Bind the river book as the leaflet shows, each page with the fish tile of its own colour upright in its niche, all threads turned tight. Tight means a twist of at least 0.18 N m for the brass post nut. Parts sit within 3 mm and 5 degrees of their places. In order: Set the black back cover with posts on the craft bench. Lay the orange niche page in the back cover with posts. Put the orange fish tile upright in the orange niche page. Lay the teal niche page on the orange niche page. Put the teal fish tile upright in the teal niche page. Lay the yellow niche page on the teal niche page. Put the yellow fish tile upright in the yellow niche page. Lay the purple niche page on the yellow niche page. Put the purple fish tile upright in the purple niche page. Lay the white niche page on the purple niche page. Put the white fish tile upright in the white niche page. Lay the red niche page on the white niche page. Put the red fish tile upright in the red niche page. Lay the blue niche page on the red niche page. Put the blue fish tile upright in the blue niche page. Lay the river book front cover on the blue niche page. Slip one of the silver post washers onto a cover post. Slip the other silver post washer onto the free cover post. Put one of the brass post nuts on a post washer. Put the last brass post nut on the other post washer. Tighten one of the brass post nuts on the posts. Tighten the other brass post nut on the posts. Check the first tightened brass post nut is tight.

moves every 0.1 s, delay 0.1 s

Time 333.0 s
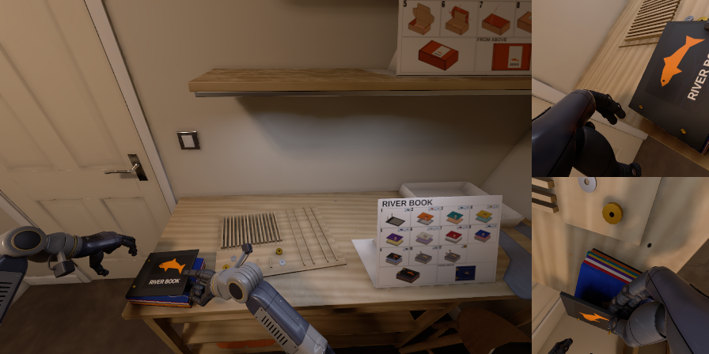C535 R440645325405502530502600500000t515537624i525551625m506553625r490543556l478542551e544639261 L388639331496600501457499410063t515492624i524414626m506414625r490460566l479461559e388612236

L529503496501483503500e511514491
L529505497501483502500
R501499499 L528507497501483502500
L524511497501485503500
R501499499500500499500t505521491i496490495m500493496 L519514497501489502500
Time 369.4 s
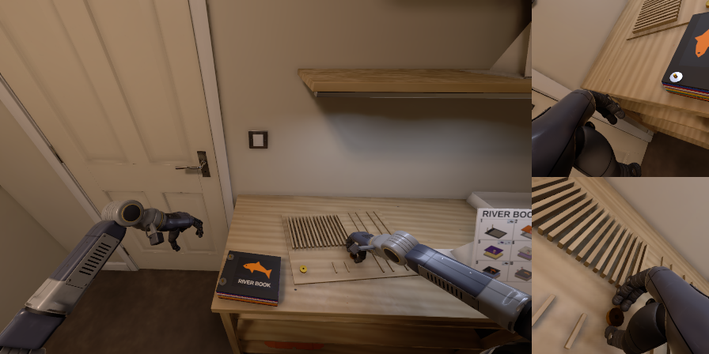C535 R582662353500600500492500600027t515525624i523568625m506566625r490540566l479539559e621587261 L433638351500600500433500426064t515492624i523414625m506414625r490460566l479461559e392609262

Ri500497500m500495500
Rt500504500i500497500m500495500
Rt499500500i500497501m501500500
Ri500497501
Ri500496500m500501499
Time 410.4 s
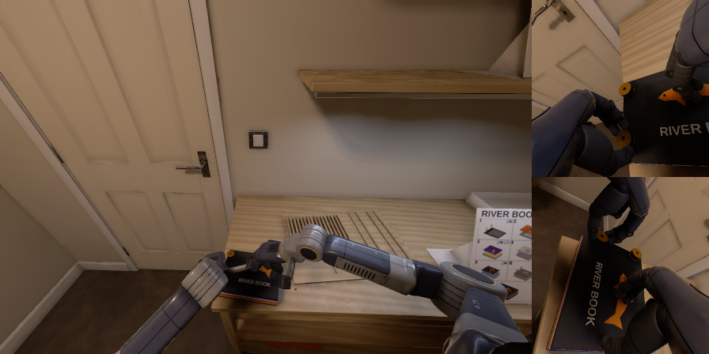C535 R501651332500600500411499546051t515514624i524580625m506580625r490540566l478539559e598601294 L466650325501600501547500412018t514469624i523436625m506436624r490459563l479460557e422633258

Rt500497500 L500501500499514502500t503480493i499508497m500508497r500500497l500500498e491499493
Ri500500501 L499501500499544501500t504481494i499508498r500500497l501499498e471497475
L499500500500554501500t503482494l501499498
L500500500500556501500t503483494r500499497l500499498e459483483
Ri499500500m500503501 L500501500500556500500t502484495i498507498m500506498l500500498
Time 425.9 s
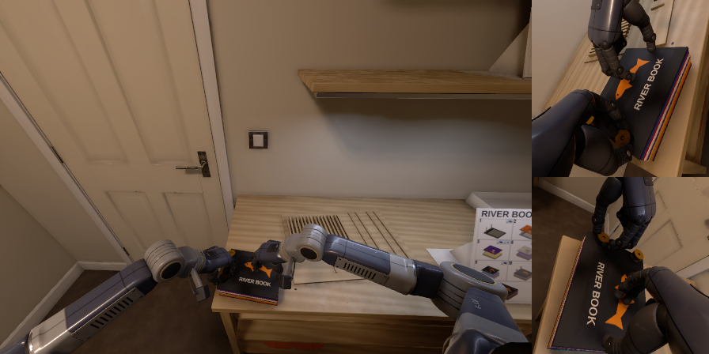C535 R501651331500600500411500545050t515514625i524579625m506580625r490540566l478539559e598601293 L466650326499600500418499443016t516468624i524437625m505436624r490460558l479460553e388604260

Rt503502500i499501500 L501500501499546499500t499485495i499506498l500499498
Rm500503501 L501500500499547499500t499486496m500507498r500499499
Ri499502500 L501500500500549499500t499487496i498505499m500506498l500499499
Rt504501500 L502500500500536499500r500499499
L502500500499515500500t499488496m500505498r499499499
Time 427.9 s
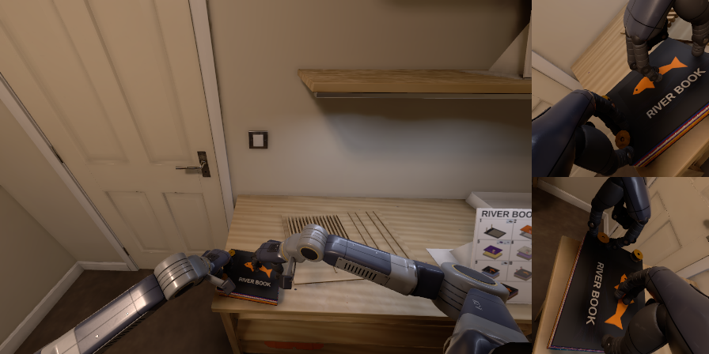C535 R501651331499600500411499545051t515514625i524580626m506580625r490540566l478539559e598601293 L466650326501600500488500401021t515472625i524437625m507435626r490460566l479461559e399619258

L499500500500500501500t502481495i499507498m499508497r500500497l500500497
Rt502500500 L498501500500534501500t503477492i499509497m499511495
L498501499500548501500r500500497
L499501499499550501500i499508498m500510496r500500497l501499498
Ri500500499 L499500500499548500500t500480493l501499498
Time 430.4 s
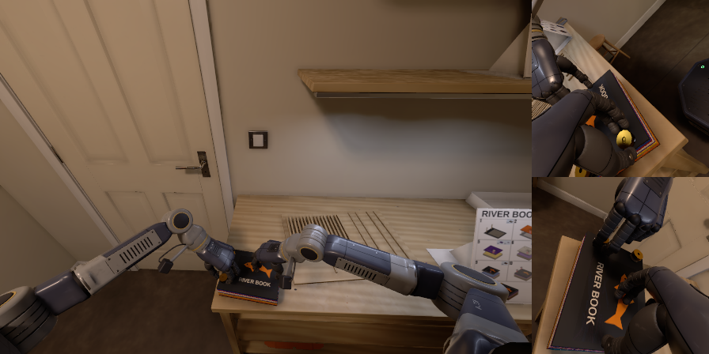C535 R501651331499600500411499546051t515514624i524580625m506580625r490540566l478539559e598601293 L466650326500600500403500523026t518474624i524433625m505432625r490459557l478459552e393596277

L500501500500464500500r500501507l501502505
Rm500502501 L499501498500452500500l500500502
L500500497500451500500t499500500r500500504l500500502e494526462
L501499499500452500500r500500502l500500502e505535465
Rt501500500 L501499500500452500500m500499500r500500502
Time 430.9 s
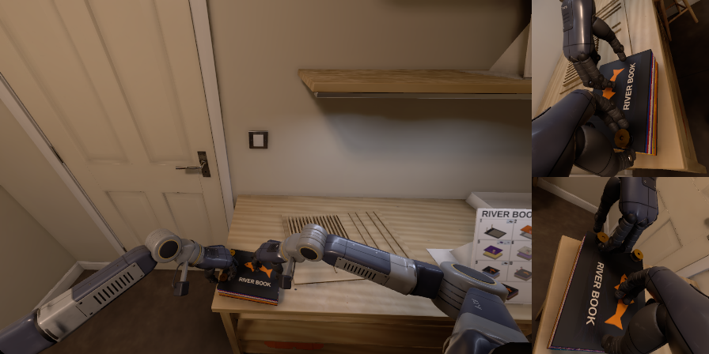C535 R501651331500600500411500546051t515514625i523580625m506580625r490540566l478539559e598601293 L466651326500600499416499445027t515474624i524433625m506433625r490460564l478461557e389607259

L501500500500452501500t500496500i500503500m500504500l501500503
L501500500500450501500
L501500500501447500500t500496500i500503500m500504500
Ri501500499 L501500500501445501500t500496500i500503500m500499500
Rm501502501 L500500500500452501500t500501500i500503501
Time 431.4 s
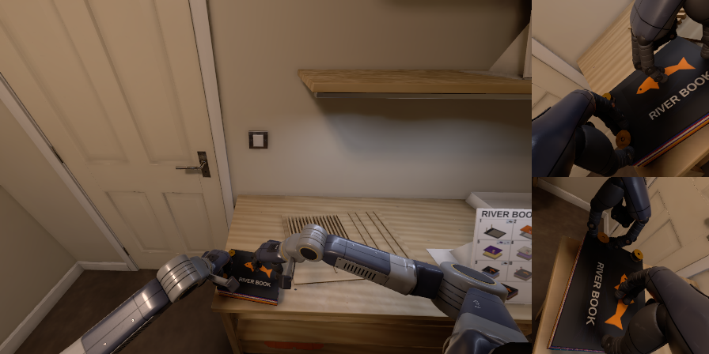C535 R501651331500600500411500546051t515514625i523580625m506580625r490540566l478539559e598601293 L466650326501600500498500400021t515471625i524436625m507435625r490460566l479461560e405625255

Ri501500500 L500501499499491501500t500499500i500499500m500501500
L500502499499532501500t502491498i499502499m500505499r500500499l500500499e473485492
Rt500499500i500500501 L498501499500551501500t502483495i499506497m499509497r500500497l500500497
L498501498500555501500t502477492i499509497m499510496
Rt499500500 L498501499499553500500t499480493m499510496r500500497l501500497
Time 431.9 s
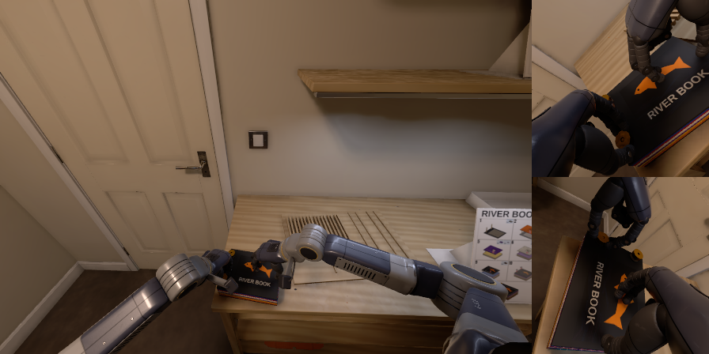C535 R501651332500600501411499546051t516513624i524579625m507580625r490540566l478539559e598601293 L466650326499600500454500411016t519468624i524438624m506436625r490460563l479461557e395617255

Rm500502501 L499500500499550500500m500510496r500500497l501499498
Ri499501500 L499500501500548500500t496482494i498508498l501499498
L499500501500548499500r500500497l500500498
L499500502500549499500t495482494l500500498
L500500502500553499500r500499497l500500498
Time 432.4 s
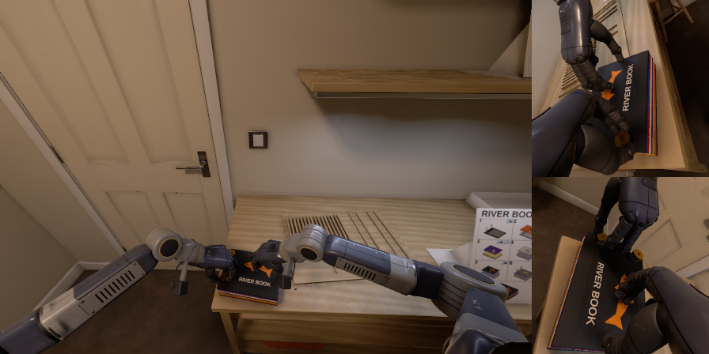C535 R501651332499600501411499546051t515514624i523580625m506580625r490540566l478539559e598601293 L466650326499600500402499482015t519468624i523438625m506437625r490460560l479460554e390602267

L500499502500545499500
L501499502499524499500t494482493l500499498
Ri500501500 L501499501t493482493r499499498
hold
hold
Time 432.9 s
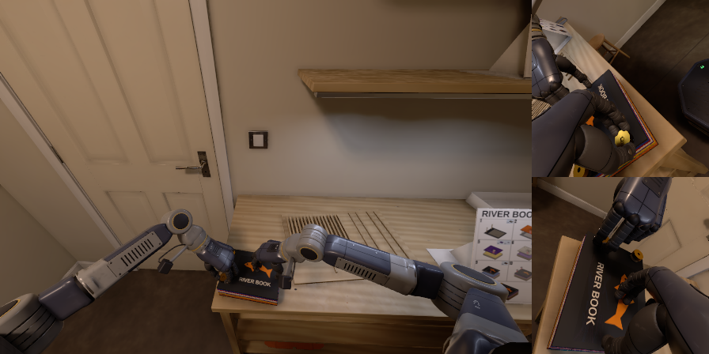C535 R501651331500600501411499546051t515514624i523579625m506580625r490540566l478539559e598601293 L465650326500600500403500523015t518468624i523438625m506437625r490459557l479459552e395600276

Lt496490497i500505499m500505498
Rm501502501 Lt500499500i500501500m500501500r500500501
Lt500501500i500498500m500499500
Lt500502500i499497500m500497500
Ri501501500 Lt499503500i500496500m500496500
Lt499503500i500497500m500496500
Lm500498500
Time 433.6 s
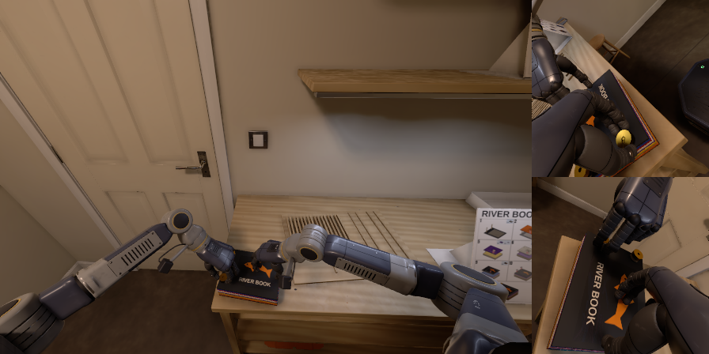C535 R501651331500600500411499546051t515514624i524580625m506580625r490540566l478539559e598601293 L466650326500600500403500523023t519472624i523434625m505433625r490459557l478459552e395600276

Lt499502500r500500501l500500501
Lt498502500i500499500r500500503l500500503
Lt497502500i500499500m501499500r500501504l500501503
L500500500500490500500t497501500m501500500l501503504e494500492
Ri499500500 L500501500500468501500t498500500r500502503l501502503
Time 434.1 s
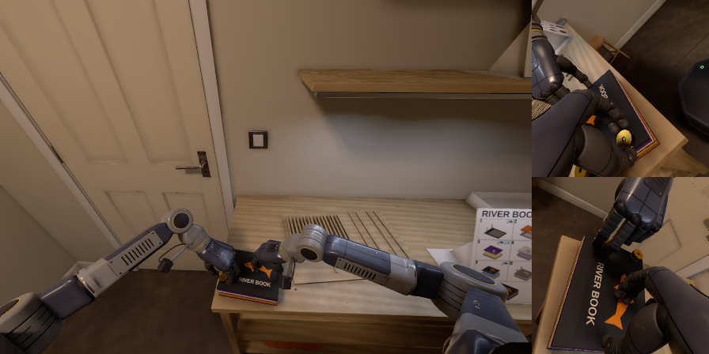C535 R501651331500600500411499546051t515514624i524580625m506580625r490540566l478539559e598601293 L466650326500600500402500518028t516475624i523432625m506431625r490460561l478460555e394600275

Rt499501500 L500501499500452501500r500501503l501501503
L500500498501449500500r500500502e491521461
L500499498501451500500r500500502l500500502e500526466
Rt499501501i500499500 L501499499500452500500
L502500500500452500500r500500502
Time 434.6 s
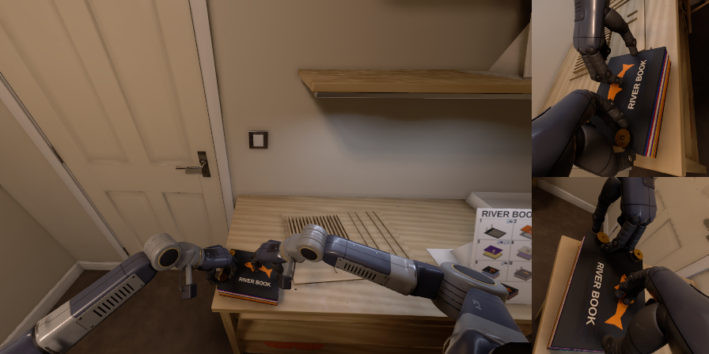C535 R501651331500600501411499546051t515514624i523580625m506580625r490540566l478539559e598601293 L466650326499600499426499433028t515474624i523432625m506432625r490461565l479462559e391610257

L501500500501450500500r500499501l500499501
L500500500501447500500r500499501
L501500500500446500500
L501500500499445501500
L500501500499445502500e546515529
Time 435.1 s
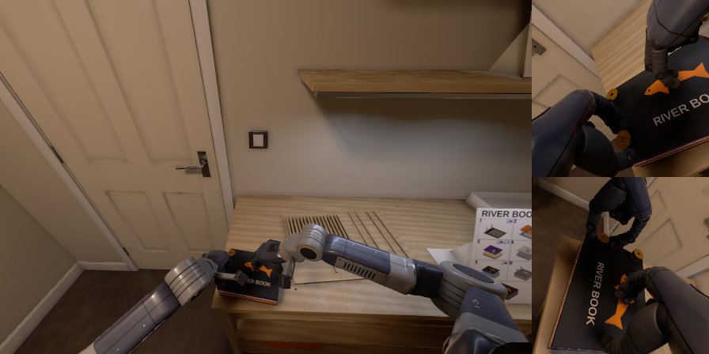C535 R501651332500600500411500546051t515514625i523580625m506580625r490540566l478539559e598601294 L466650327501600500516500401028t515474624i523432625m506432625r490460566l478461560e411628257

Rt498500500 L500502499499448502500
L500501499500466501500
Rt498500499 L500501498499487501500
hold
L500501499t500497500i500502500m500503500
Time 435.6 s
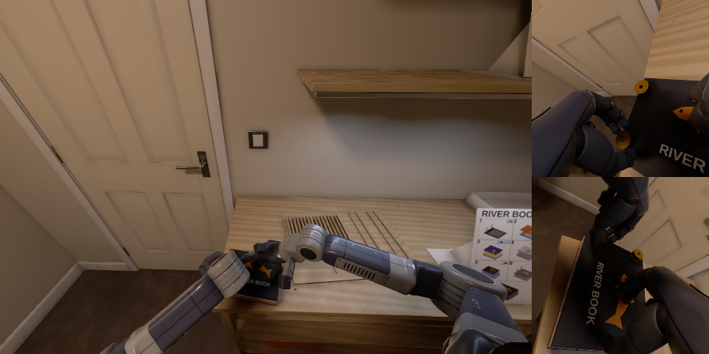C535 R501651331500600500411499546051t515514624i523579625m506580625r490540566l478539559e598601293 L466650326500600500563500422028t515474624i523432625m506432625r490460566l478461560e422630265

Rt498500500 Lt500495500i500504500m500504500
Lm500504500
Ri500501500 Lt500496500i500504500m500505500
Lt499501500i500504500m500499500
Li500504500m500499500
Lt500494499i500501500m500503499
Lt501483495i499506498m499509497r500500498l501500498
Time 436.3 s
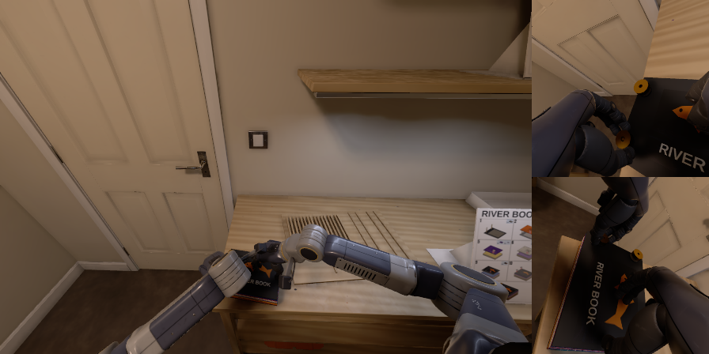C535 R501651331499600501411499546051t515514624i523580625m506580625r490540566l478539559e598601293 L466650326500600500562500422019t515470624i524437626m507435625r490460566l478461560e423630266

Ri501501500 L500500499500501500500t502480494i499508497m499510496r500500497
L500500499500510500500t501481494i499509497m499510497l501500497e490499494
Rt498500501m500501502 L499500500500521500500t501481494i499509497m500511496r500500497
L499500500500526500500t501481493r500500497l500500498
Ri499500500 L499500499500527500500t499479492i498510497l500500498e479498483
L500500500500527499500t498476491i498511496m500510496r500500497l500500498
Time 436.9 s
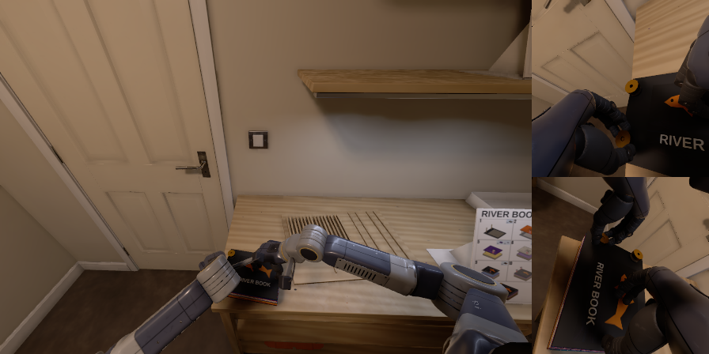C535 R501651331499600501411499546051t515514625i524580625m506580626r490540566l478539559e598601293 L466651326499600500536500407016t519469624i524438625m506438625r490460561l479461556e415629259

Rm501502501 L500500500500525499500t498474489i498513495m500512494l500499498
Ri500499500 L500499500501516500500t498473489r500499497l500499498e485494492
Li498513495l500499498
Lt497473489r500499498l500499498
hold
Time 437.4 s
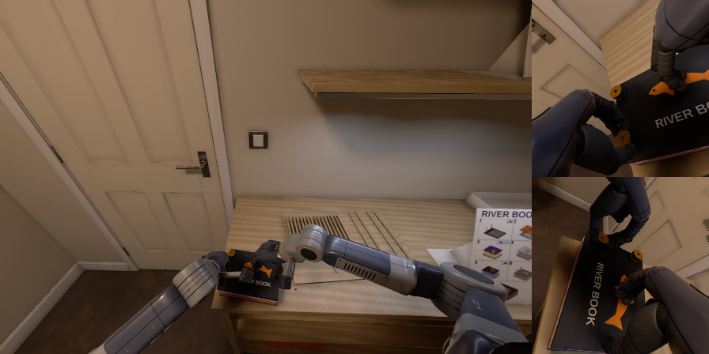C535 R501651331499600501411499546051t515514625i524580625m506580626r490540566l478539559e598601293 L466651326500600500507500400016t519468624i524438625m507438625r490459558l478459552e409627255

Rt499501499m501502500
Lt496473489m499512495r499499499l500499499
L500500500500506500500
Rm501502501 L499500500500517500500
L498499500500525500500i498512496r500498499
L498499500500527500500
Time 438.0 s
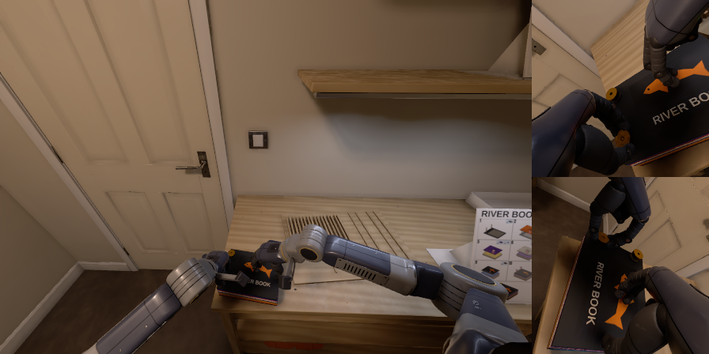C535 R501651331499600501411499546051t515514624i524580625m506580625r490540566l478539559e598601293 L466651326500600500485500401016t518468624i524438625m506437625r490458556l478458551e404624253

L498499500500522500500t496473489
Rt498501501 L499499501500512499500
Le494495501
Lt495473488
hold
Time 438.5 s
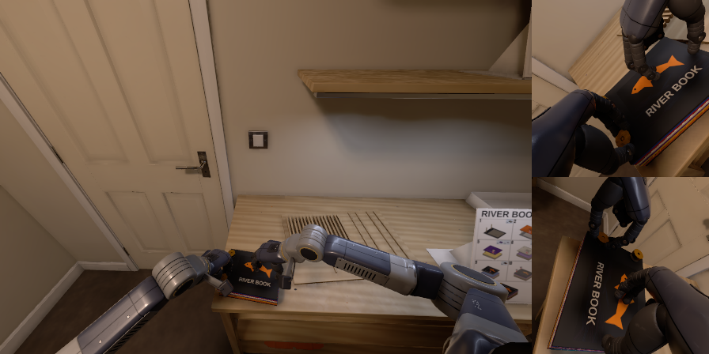C535 R501651331500600500411500546051t515514624i524580625m507580625r490540566l478539559e598601293 L466651326500600500465500406016t518468624i524438625m506437625r490457556l478458551e398620253

L499500501500505500500
Rm500501501 L498500501500515500500
Rt499500500 L498500501500523500500
L498500501500526500500
L498499502500521500500t495473489m500513494
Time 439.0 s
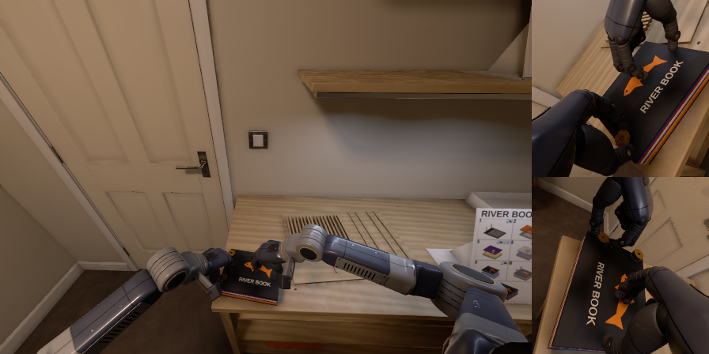C535 R501651331500600500411500546051t515514624i524579625m506580625r490540566l478539559e598601294 L466651326500600500439500420016t517468624i524438625m506437625r490457556l478458551e393614255

L499499502501511500500
Rm501501501
hold
Rt499500500
L499500501500506500500t494473489
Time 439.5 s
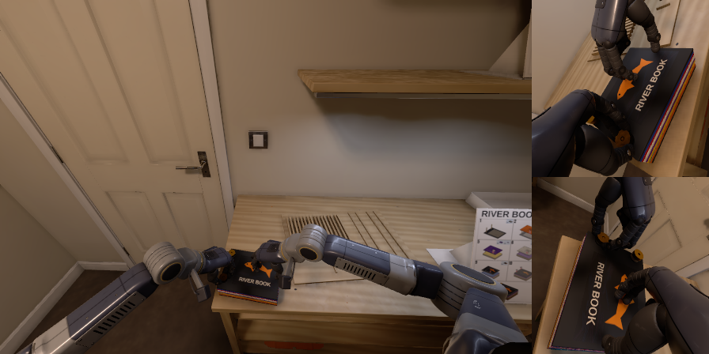C535 R501651332500600500411500546051t515514624i524579625m507580625r490540566l478539559e598601293 L466651326500600500432500427016t517469624i524438625m506437625r490457556l478458551e392613255

L499500502500517501500
L499499502500519501500
L499499502500511500500e496490508
hold
hold
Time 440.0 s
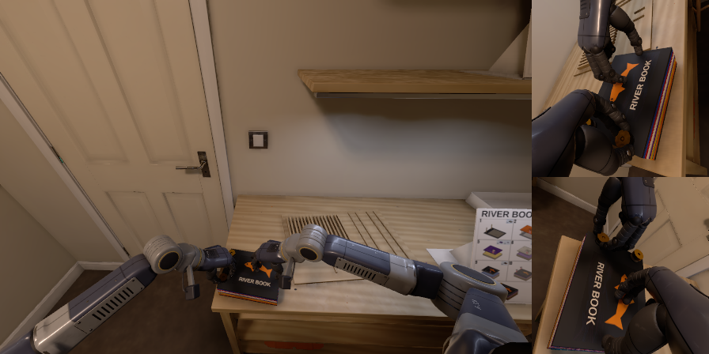C535 R501651332500600500411499546051t515514624i524579625m507580625r490540566l478539559e598601293 L466651326500600500418500442016t516469624i524438625m506437625r490457556l478458551e390608259

Rm500500501 L499500503500512500500
Rm500500501 L499500503500521500500t493473489
Rm500500501 L499499503500516500500
hold
Rm500500502
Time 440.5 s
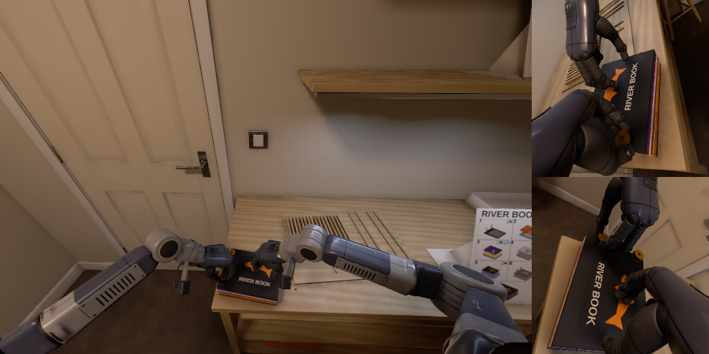C535 R501651332499600501411499546051t515514624i524579625m506580625r490540566l478539559e598601293 L465651327500600500408499461016t516469624i524438625m506437625r490457556l478458551e390606262

hold
L499500502501502500500
L499500502500512500500
Rt499500501m501501501 L500499503500520500500
L500499503500515500500
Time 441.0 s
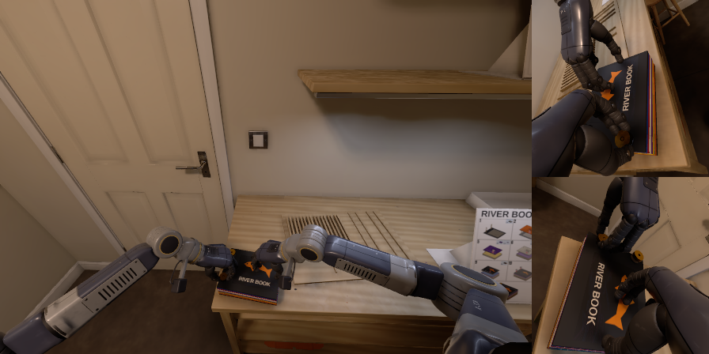C535 R501651332499600501411499546051t515514624i524579625m506580626r490540566l478539559e598601293 L465651327500600500403500475016t515469624i524438625m506437625r490457556l478458551e390605265

L500499503501506500500
hold
L500499501500501500500
hold
Rm502500500
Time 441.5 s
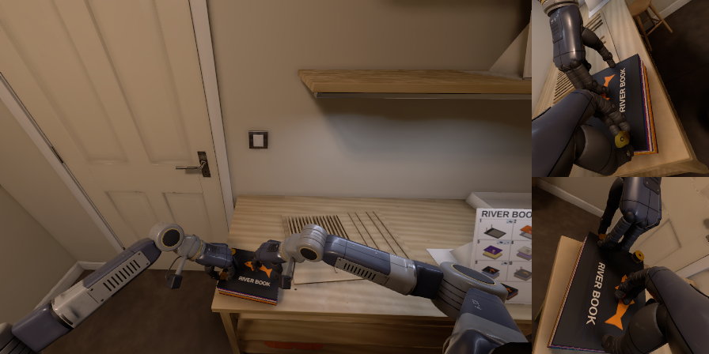C535 R501651332500600501411499546050t515514625i524579625m506580626r490540566l478539559e598601293 L465651327500600500402500481016t515469624i524438625m506437625r490457556l478458551e391604266

Rt499499499 L500499501500502500500
L501499502500512500500
L501499502500520500500e506492519
Rt499499500m500501501 L501499502500515500500
hold
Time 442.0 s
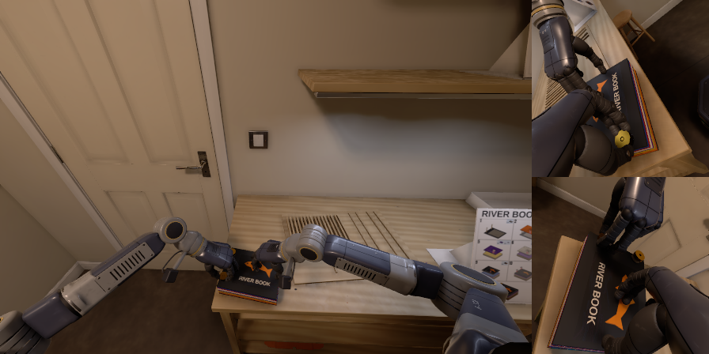C535 R501651332499600501411499546050t515514624i524579625m507580625r490540566l478539559e598601293 L465650327500600500400500500016t515469624i524438625m506437625r490457556l478458551e392602271

L501499502501502499500
hold
Ri500501501
Rt499499501 L501499502500502500500
L501499502500512500500
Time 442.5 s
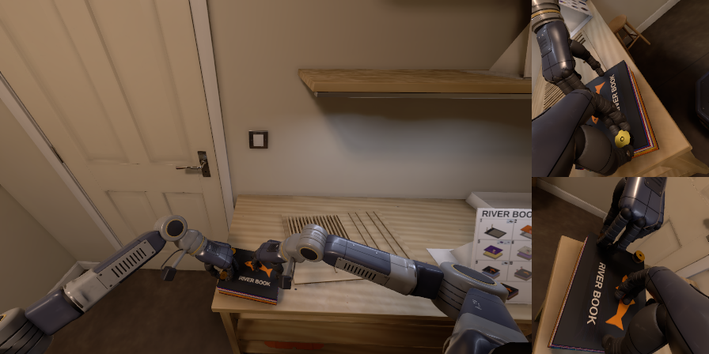C535 R501651332499600501411499546050t515514624i524579626m507580625r490540566l478539559e598601293 L465650328500600500400500502016t515469624i524438625m506437625r490457556l478458551e393602271

L502499502500520500500
Ri501501500 L502499502500516500500
L502499502t493472488i498511496
Rt499498500i501502499
hold
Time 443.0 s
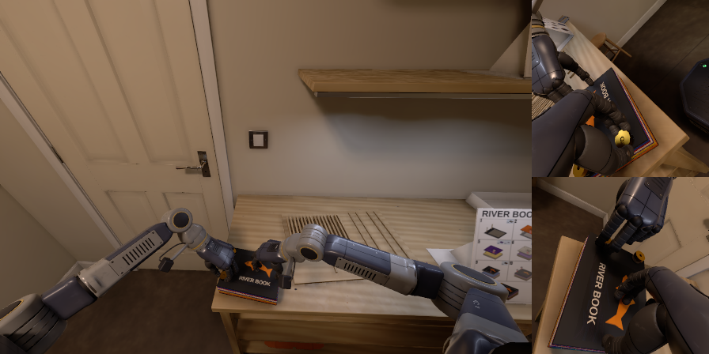C535 R501651332499600500411499546050t515514625i524580626m507580625r490540566l478539559e598601293 L465650328500600500402500522016t515469624i524438625m506437625r490457556l478458551e395601276

Rm500501500 Lt497479492i499508497m500510496
Rt500498500i499500500 Lt498493498i500503499m500503499
Lt500501500i500499500m500499500
Ri500499500m500502501 Lt499502500i500498500m500498500
Lt498503500i500497500m500497500
Lt498503500i500496500m500496500
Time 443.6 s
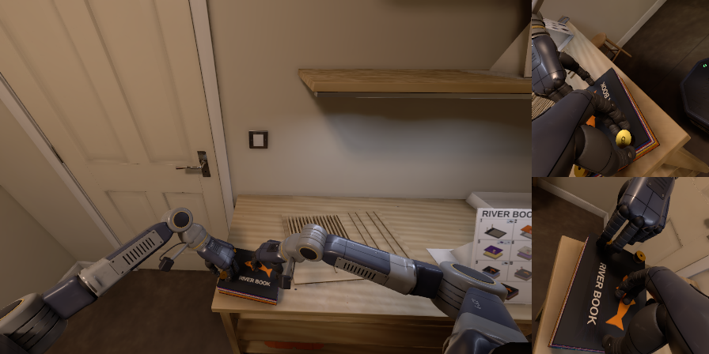C535 R501651331500600500411500546051t515514624i524581625m506580625r490540566l478539559e598601293 L466650328500600500402500522022t516472624i524436625m506435625r490457556l478458551e396601276

Ri500499501 Lt499504500i500495500m500496500r500502504l501502503
Ll500501503
Lt500502500r500502507l500501504
Lr500500504l500501502
L500500500500496500500t500498500i499499500r500501506l501502506
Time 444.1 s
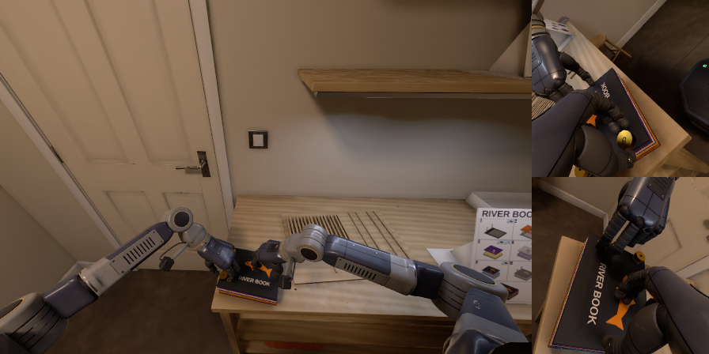C535 R501651331499600500411499546051t515514624i524580626m506580625r490540566l478539559e598601293 L466650328500600500403500522030t515476624i524431625m506431625r490459562l478459555e395601276

Ri500499500 L499501499500477501500t500494499i499501500m500502499r500501503l501501504e489503483
L499501498500457501500t500499500m500501500r500501503l501501504
Ri499499499 L499499498500450500500t500496499m500502500l500500501e488518462
Rt501498501 L500499499500451499500t500502500m500500501e499526464
Rm501502501 L501500500500451500500
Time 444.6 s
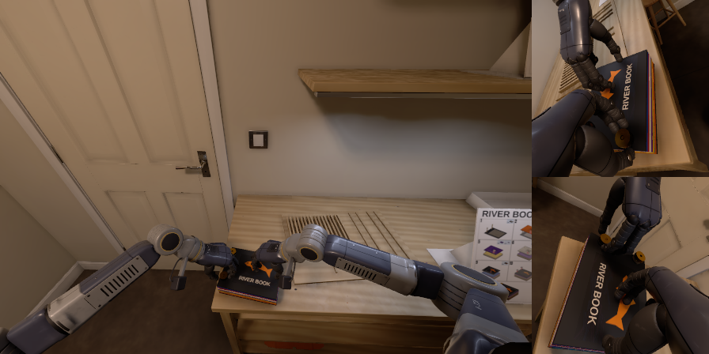C535 R501651331499600500411499546050t514514624i523579625m506580625r490540566l478539559e598601293 L465651328499600500412499453025t515472624i523432625m506433625r490460566l479461560e391608261

Ri500501500 L502500500500451500500
L502500500501450500500
L501499500500448501500
L501499500500446501500
Rt501497500 L501501500500446501500
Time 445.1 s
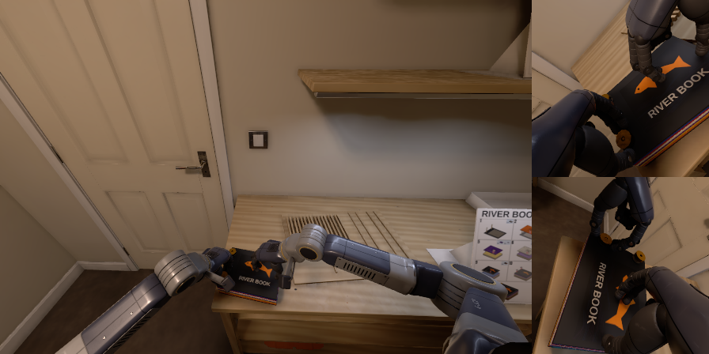C535 R501651331500600500411500546050t515514625i523580625m507580625r490540566l478539559e598601293 L466650328501600500489500401027t515474624i523432625m506432626r490460566l478461560e404624255

L500501499500460501500
L500501498500482501500
hold
Rm500502501 Li500499501m500501500
Lt500496501i500503501m500506500
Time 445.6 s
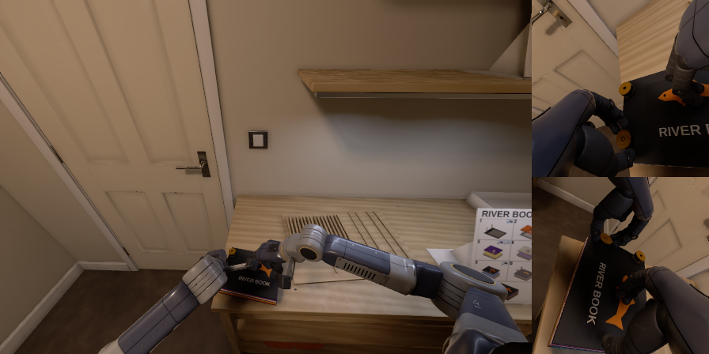C535 R501651331500600501411499546050t515514624i523580625m507580625r490540566l478539559e598601293 L466650328500600501525501403027t515474624i523431625m506432626r490460566l478461560e413629258

Li500504500
Rm500502501 Lt500496500i500506499m500506499
Rt500497500 Lt500494500i500507500m500501500
Lt500498499i500501500m500502499
Rt500497501 Lt501487496i499505498m499507497r500500499l501500499
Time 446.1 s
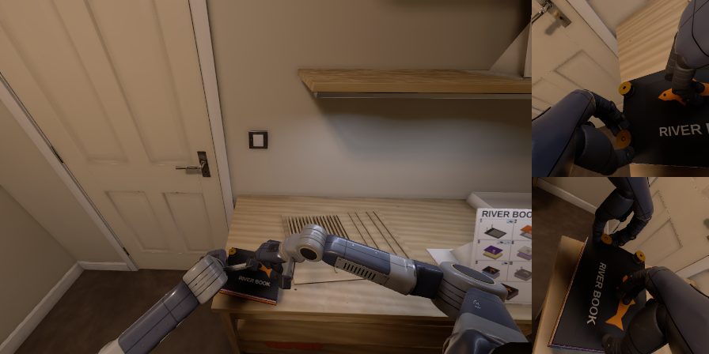C535 R501651331500600501411499546051t515514624i523580625m506580625r490540566l478539559e598601293 L466650328500600500525500403020t515471625i524436626m506436626r490460566l478461560e413629258

Lt502479492i499509496m499511495r500500497l501500497
Rm499503502 Lt502478492i499510496m499512495
L500500500500507500500t502480493r500500497
L500499500500518500500r500500497l501500497
Rt501496500m500503501 L500499500500524500500e479491492
L500499500500526500500r500500497
